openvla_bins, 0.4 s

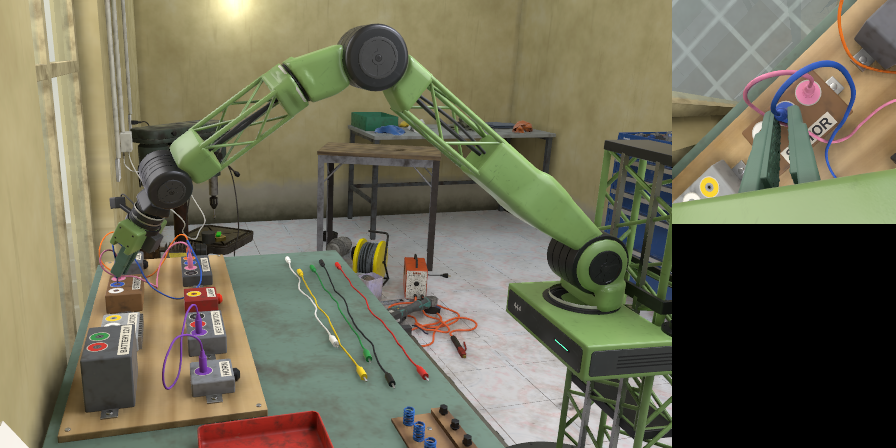R -451 104 1261, -51 79 35, 26 -25 93, 10. Base. Camera 1374, 2 -96 -27

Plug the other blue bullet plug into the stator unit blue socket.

127 136 130 129 128 127 0 128 128 128
